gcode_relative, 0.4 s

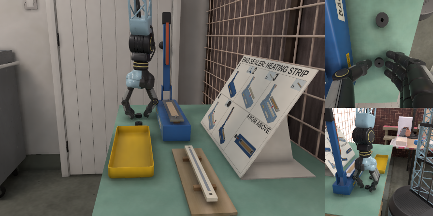R 669 147 785, -4 3 -100, -76 65 5, 35, tips 0 -31 175, 30 27 178, 0 27 178, -30 28 178. Camera -19 -658 1094, 69 67 -27, 70 -71 2

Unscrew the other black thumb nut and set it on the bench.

G91 G1 X0.3 Y-0.4 Z16.2 A-0.2 B-0.2 C0.0 S22.6
M100 (thumb) 0.0 -3.4 1.8
M100 (index) 0.0 2.5 1.3
M100 (middle) 0.0 2.7 1.0
M100 (ring) 0.0 2.5 1.3
